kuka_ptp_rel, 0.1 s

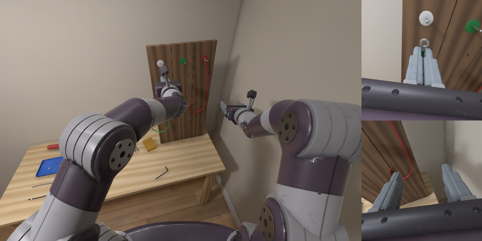R joints 11 6 21 116 -25 -35 -161, 576 -237 469, 94 6 -33, 4 -100 -6, 66. L joints -28 1 41 78 -111 45 -57, 618 62 573, 96 24 -13, 24 -97 -3, 6. Torso joints 789. Base. Camera 23 -2 908, 72 -1 -70, -1 -100 0

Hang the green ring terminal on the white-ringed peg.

R: PTP_REL {A1 0.05, A2 -0.11, A3 0.01, A4 0.10, A5 -0.06, A6 -0.05, A7 0.04}
L: PTP_REL {A1 0.19, A2 1.22, A3 -0.79, A4 -1.09, A5 0.51, A6 -0.02, A7 -0.85}
L: GRIP(0.0)
